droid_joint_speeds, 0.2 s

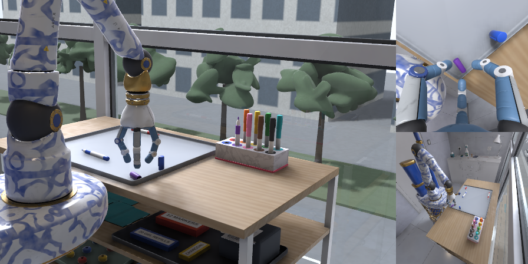R joints -29 4 -28 140 3 38 69, 336 9 834, -2 0 -100, 35 -94 0, 43, tips 0 -30 146, 25 15 146, -25 15 146. Torso joints 428. Base. Camera -383 -937 1222, 68 69 -25, 71 -70 2

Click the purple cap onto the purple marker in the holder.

[0.02, 0.05, 0.00, 0.03, 0.05, -0.06, -0.04, 0.70, 0.000, 0.000, 0.000, 0.000, 0.000, 0.000, 0.000, 0.000, 0.000, 0.000, 0.000, 0.000, 0.00]
